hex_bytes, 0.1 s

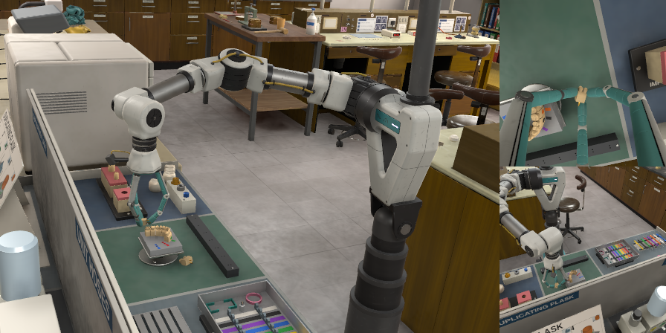R -221 733 1331, 0 100 0, 37 0 93, 17, tips 0 -16 199, 12 7 198, -13 7 198. Base. Camera 784, 3 39 92, 100 -8 0

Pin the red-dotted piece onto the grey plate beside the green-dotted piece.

72D83B7ED8088059F0FD3800800800800800800800800800800800800
